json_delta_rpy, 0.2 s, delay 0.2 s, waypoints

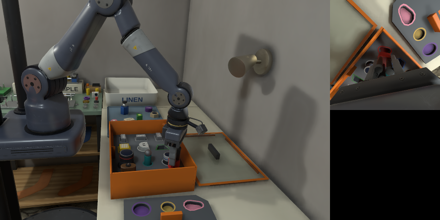R 482 -207 96, -1 1 -100, -51 -86 0, 36. Base. Camera 269 -869 533, 23 90 -36, 97 -22 7

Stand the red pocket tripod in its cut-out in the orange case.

{"arm": {"position": {"x": 3.2, "y": -4.9, "z": -12.9}, "rotation": {"roll": -0.3, "pitch": -0.1, "yaw": 0.1}, "grip": 0.23}, "base": {"forward": 0.4, "left": 0.5, "turn_left": -0.1}}
